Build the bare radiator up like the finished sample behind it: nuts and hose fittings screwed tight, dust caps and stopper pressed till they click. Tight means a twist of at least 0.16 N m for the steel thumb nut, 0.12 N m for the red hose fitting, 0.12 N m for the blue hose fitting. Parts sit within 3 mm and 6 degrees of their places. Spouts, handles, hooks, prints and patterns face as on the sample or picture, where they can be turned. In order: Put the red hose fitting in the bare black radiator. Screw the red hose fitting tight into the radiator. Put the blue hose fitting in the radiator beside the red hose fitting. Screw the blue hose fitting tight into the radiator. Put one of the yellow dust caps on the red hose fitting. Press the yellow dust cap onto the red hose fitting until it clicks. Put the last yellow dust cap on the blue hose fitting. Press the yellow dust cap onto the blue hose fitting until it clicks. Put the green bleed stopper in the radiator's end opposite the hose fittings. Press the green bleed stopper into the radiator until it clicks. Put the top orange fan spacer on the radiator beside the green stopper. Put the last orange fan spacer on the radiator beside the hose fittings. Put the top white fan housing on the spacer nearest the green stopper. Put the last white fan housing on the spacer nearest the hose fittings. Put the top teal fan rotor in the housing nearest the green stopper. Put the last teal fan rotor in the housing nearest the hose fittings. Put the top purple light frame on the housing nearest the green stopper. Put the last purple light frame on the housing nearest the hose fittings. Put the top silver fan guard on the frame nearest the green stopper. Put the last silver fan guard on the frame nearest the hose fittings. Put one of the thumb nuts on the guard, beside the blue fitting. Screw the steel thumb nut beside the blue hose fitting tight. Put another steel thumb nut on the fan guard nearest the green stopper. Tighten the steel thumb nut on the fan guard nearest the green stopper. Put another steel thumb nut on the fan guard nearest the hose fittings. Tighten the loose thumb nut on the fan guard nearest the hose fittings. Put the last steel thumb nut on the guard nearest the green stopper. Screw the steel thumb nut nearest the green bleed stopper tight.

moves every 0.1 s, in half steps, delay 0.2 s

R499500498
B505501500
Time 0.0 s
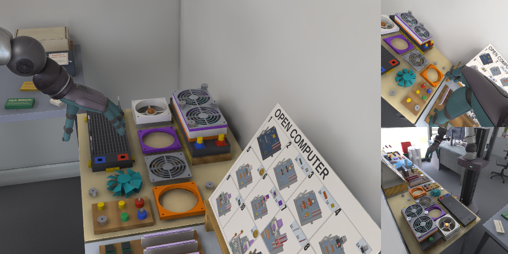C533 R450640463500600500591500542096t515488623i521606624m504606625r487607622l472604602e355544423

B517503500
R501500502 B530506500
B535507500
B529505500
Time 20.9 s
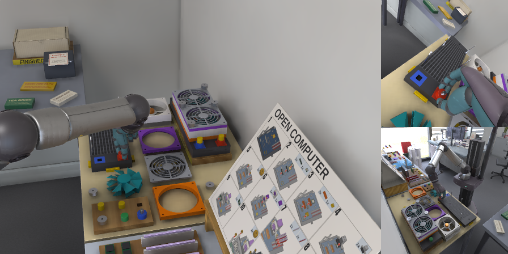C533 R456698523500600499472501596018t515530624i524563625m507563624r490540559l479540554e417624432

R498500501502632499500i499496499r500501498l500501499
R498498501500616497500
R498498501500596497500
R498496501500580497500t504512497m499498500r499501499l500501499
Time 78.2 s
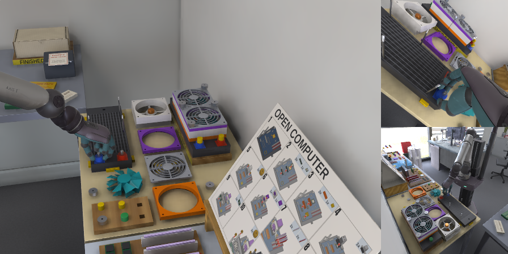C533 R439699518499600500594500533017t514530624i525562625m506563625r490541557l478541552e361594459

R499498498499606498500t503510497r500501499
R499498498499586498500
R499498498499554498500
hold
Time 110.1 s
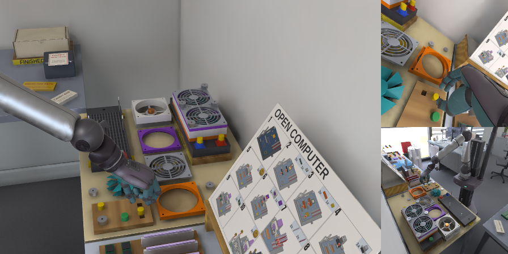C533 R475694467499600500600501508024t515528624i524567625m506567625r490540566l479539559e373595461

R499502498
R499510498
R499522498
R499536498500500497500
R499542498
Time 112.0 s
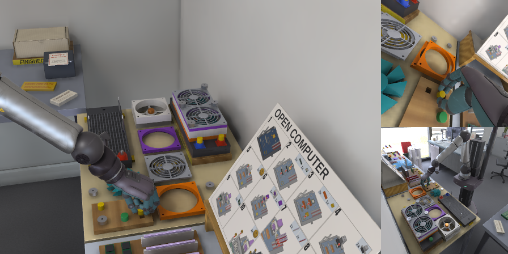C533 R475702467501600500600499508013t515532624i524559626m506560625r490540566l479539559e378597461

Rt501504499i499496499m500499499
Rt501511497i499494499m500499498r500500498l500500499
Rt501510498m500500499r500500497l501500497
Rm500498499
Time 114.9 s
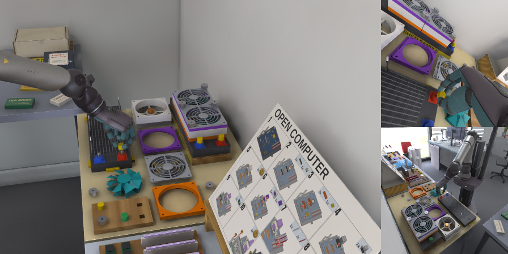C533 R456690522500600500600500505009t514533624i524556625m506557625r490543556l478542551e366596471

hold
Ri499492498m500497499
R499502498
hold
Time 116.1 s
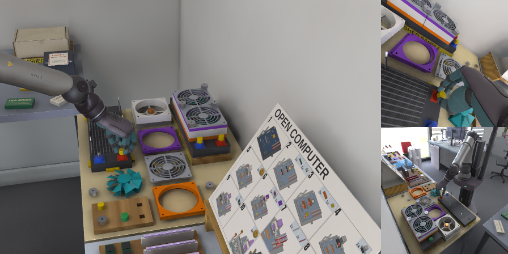C533 R456695522499600500600501505010t514532624i524557626m506558625r490543556l478542551e368596474

Rt501495500i500510499m500508500r500499503l500499503
Rt501498500i499506500r500498507l501498506
Rt500501500r500499504l501500503
Rr500500504l500500503
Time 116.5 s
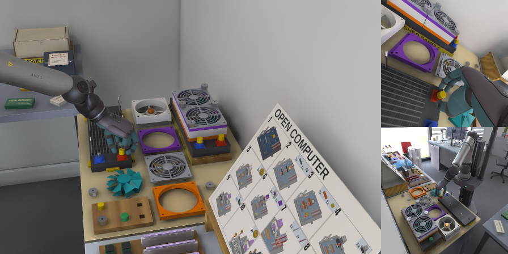C533 R456695522499600500600501505028t515524624i525567625m506567625r490542559l478540554e368596474

R500496497t500501500r500500502l500500502
R499486496r500500502
R500476497500500497500r500500502
R512472496r500500502l501500501
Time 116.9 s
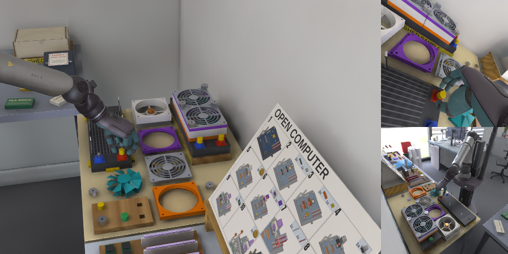C533 R456695522499600500600501505028t515525624i524568626m506568625r490541563l478540557e368596474

R525474496r500499501
R532484493r500499501l500499501
R532494493
R521504494
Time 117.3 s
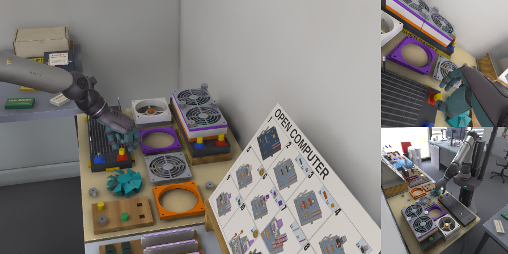C533 R458691522500600500600500505027t515526624i524568626m506568625r490541566l479540559e368596472

R510510497
R503518498
R500526497
R498532497
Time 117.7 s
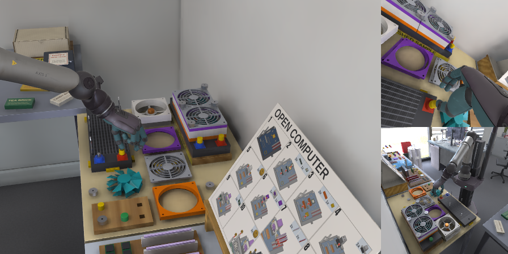C533 R462691521500600500600500505027t515526624i524568626m506568625r490540566l478539560e370596474

R498538497
R498540497
hold
Rt502499502
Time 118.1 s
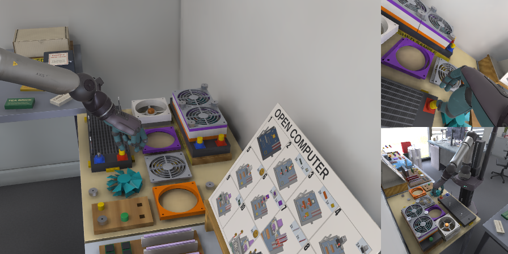C533 R462692522500600501600500506027t514526624i524568626m506568625r490540566l478539560e371597475

R501538494
Rt503498502
hold
R501532494t504497502
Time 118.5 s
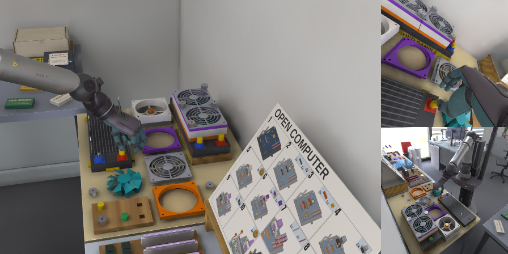C533 R462692522499600502600501506026t513527623i524568626m506568625r490540566l478539560e371597475

R501520494
R496512478498498497500t504497502
R489510450498492497500
R480508416498486497500t502496502
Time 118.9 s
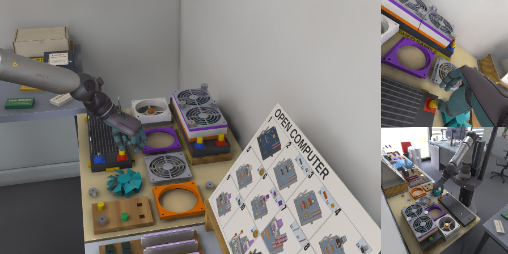C533 R462692521499600501600501506026t515527624i524568626m506568625r490540566l478539560e371597475

R471508388498480497500t497494502
R466506372500476497500t495495501
R464498370500474497500t497501499
R463498369499476498500
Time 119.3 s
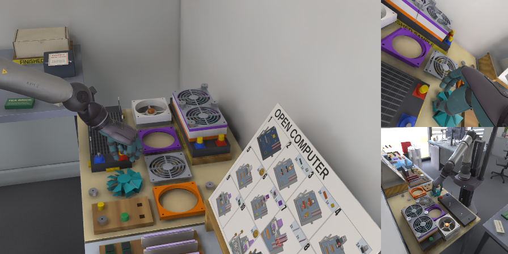C533 R459694509499600500599501514029t518524626i524568626m506568625r490540566l478539560e367595468

R464500370499476498500t498502499
R467500373500476500500
R470500384500476500500
R475500403500478500500
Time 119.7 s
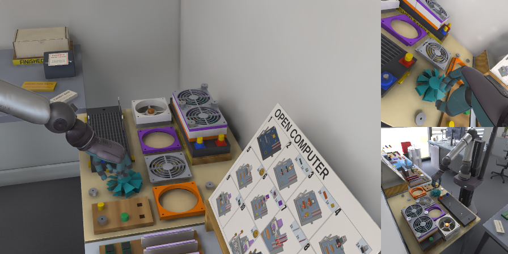C533 R453694488500600500596500527027t515526625i524568626m506568625r490540566l478539560e357594458

R480500429499484498500
R487500454499490498500
hold
hold
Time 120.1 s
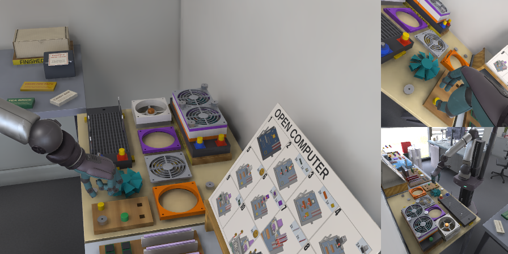C533 R449694472500600501593500538027t515526625i524568626m506568625r490540566l478539560e351594455

hold
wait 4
R502500499
hold
hold
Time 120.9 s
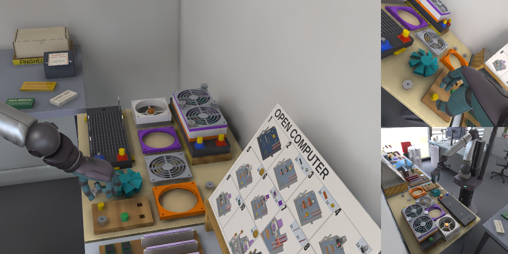C533 R449694471500600500592500539027t515526625i524568626m506568625r490540566l478539560e350594454

hold
R497508500
R497518500
R497534500500498500500
R498544501
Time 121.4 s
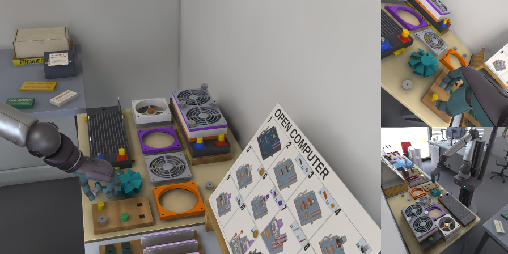C533 R449694471500600500592500539027t515526625i524568626m506568625r490540566l478539560e351594454

R497542500
R499534498
R499520498
hold
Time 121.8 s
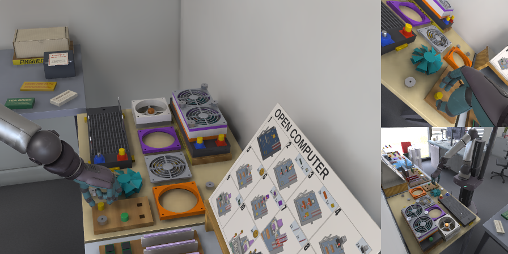C533 R448700471500600500592500540027t515526625i524568626m506568625r490540566l478539560e355594457

hold
hold
hold
Rt500506500i500494500m500496500
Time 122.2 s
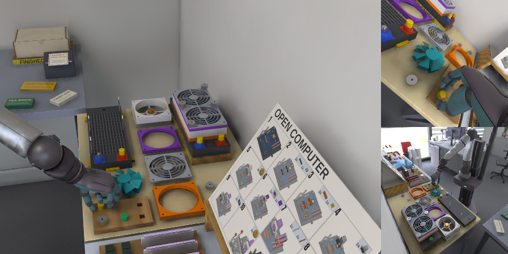C533 R448703471500600500592500540027t515526625i524568626m506568625r490540566l478539560e357594458

hold
Rt500506500i500494500m500496501
Rt500506499i500494499m501495500
Rt500505500i500494500m501495500
Rt500505500i500494500m500494500
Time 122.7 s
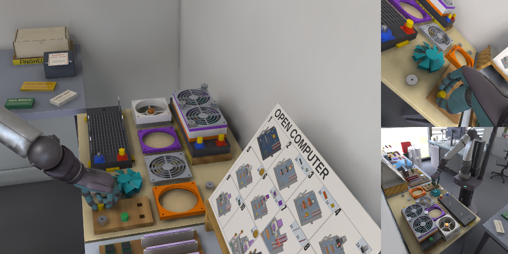C533 R448703471500600500592500540016t515532625i524562626m506564626r490540566l478539560e357594458

Rt500501500i500499500m500499500
Rt501505498i499499499m500498499r500500499l501500499
Rt501510496i499497498m500497498r500500497l501501498
Rt501512496i499495498m499495498l501501497
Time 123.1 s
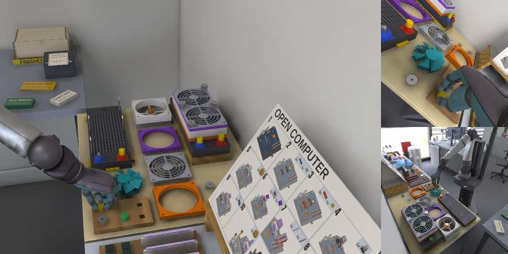C533 R448702471500600500592500540011t515533625i524558626m506560626r490540566l478539560e357594458

R499494498m499495497r500500497
R500482500i499494498m500494497r500500497l501500498
R499470511500498500500r500500497l500500498
R495462532500492500500r500500497l500500498
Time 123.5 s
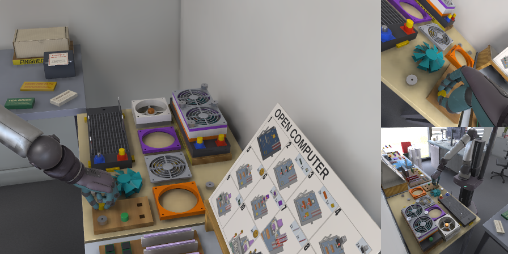C533 R448702471500600500592500540009t515536624i524559625m506560625r490540563l479540557e357594458

R488462563501486502500
R483462592500480500500t501511497r500501497l500501498
R478464611500476500500
R475466624500474500500
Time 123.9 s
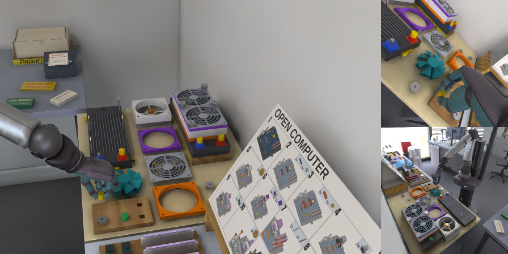C533 R448697475500600500590500543009t515535624i524558625m507560625r490540560l479540554e353594455

R475466627501472502500r499501498l500501498
R474468629501472502500
R475474624501472502500
R476482615502472499500r500502499
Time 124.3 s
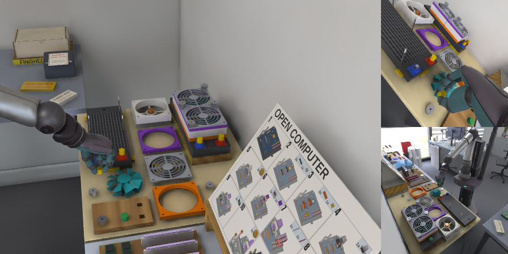C533 R444691497500600500582500557009t515535624i524558625m507560625r490541557l478541552e351594454

R480496594502474499500
R487510564502480499500
R493516536500486500500
hold
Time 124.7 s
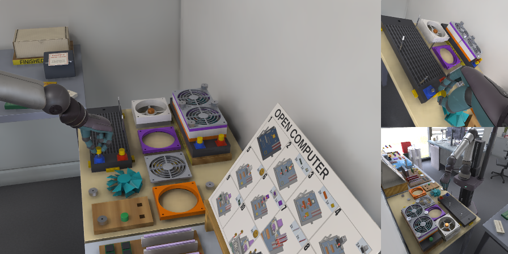C533 R440689515500600500573500569009t515535624i524558625m507560625r490543556l478542551e354594456

R498506504
hold
hold
hold
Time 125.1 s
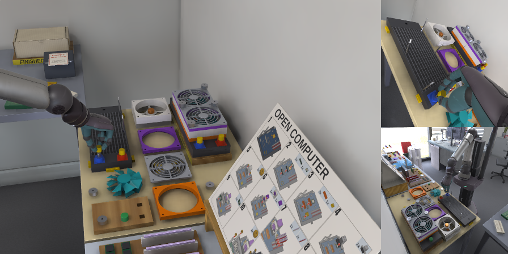C533 R439691518500600500569500572009t515535624i524558625m507560625r490543556l478542551e357594458

R496508498504500499500
R495516497
R493524495503500498500
R496524495
R498518497
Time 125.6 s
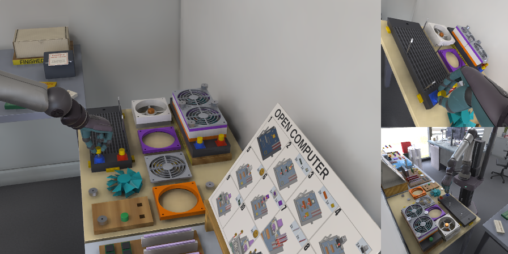C533 R439692518500600501569499572009t515535624i524558625m507560625r490543556l478542551e357594458

Rt501509497m499495498
Rt501508498i499495499m499496499
Rt501507498i499496499
hold
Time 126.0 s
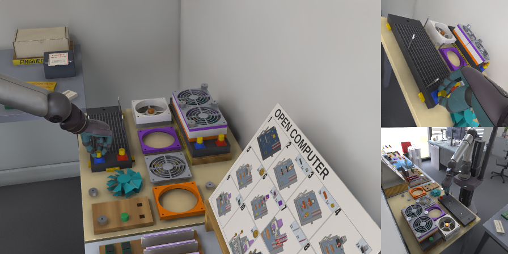C533 R439695518501600501569498572009t515536624i524558625m506560625r490543556l478542551e358594459

Ri499495498
hold
Rt501505499i499496499m500497499
Rt500502500i500499500m500499500
